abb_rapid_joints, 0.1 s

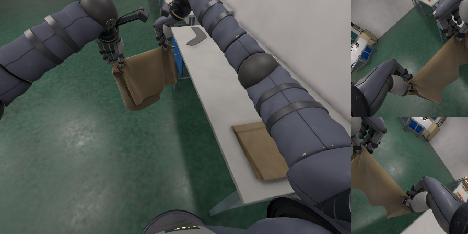R joints 83 13 -48 47 66 -76 -17, 737 -96 1138, 2 1 -100, 74 67 2, 0, tips 24 35 124, 21 52 126, 4 46 125, -13 47 122, -28 49 109. L joints 88 20 -73 84 49 -93 68, 652 74 1141, 3 0 -100, -98 -21 -3, 1, tips 12 -34 124, 21 -49 125, 3 -50 127, -13 -48 123, -27 -49 110. Torso joints 749. Base. Head -12 52. Camera 124 -16 1454, 60 -13 -79, -21 -98 0
T_ROB_R: MoveAbsJ [82.8,13.0,-48.3,47.3,66.3,-76.0,-16.8], vmax, fine, tool0;
T_ROB_R: g_MoveTo 0.0;
T_ROB_R: Set_thumb [23.7,34.8,124.2];
T_ROB_R: Set_index [21.0,52.0,126.2];
T_ROB_R: Set_middle [3.6,46.2,125.3];
T_ROB_R: Set_ring [-12.6,47.1,121.7];
T_ROB_R: Set_little [-28.1,48.7,109.5];
T_ROB_L: MoveAbsJ [88.4,20.4,-72.8,83.8,49.4,-93.3,68.0], vmax, fine, tool0;
T_ROB_L: g_MoveTo 0.8;
T_ROB_L: Set_thumb [11.5,-34.0,124.5];
T_ROB_L: Set_index [21.2,-49.2,125.3];
T_ROB_L: Set_middle [3.2,-50.3,127.0];
T_ROB_L: Set_ring [-12.7,-47.9,122.5];
T_ROB_L: Set_little [-27.3,-48.9,109.6];
Set_torso [749.4];
Set_base [0.0,0.0,0.0];
Set_head [-12.0,51.9];

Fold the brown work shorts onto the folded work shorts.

T_ROB_R: MoveAbsJ [82.9,12.9,-48.3,46.9,66.2,-76.0,-17.0], vmax, fine, tool0;
T_ROB_R: Set_thumb [22.0,78.3,98.5];
T_ROB_R: Set_index [17.6,24.0,111.2];
T_ROB_R: Set_middle [5.7,33.6,117.1];
T_ROB_R: Set_ring [-12.6,47.8,121.6];
T_ROB_R: Set_little [-27.9,49.2,109.5];
T_ROB_L: MoveAbsJ [88.4,20.4,-72.7,83.7,49.4,-93.3,67.9], vmax, fine, tool0;
T_ROB_L: g_MoveTo 0.0;
T_ROB_L: Set_thumb [21.6,-80.0,97.6];
T_ROB_L: Set_index [17.6,-23.0,110.5];
T_ROB_L: Set_middle [5.6,-34.1,117.7];
T_ROB_L: Set_ring [-12.5,-47.3,122.0];
T_ROB_L: Set_little [-28.0,-49.5,109.4];
Set_base [-58.5,0.0,0.1];
Set_head [-11.9,51.9];
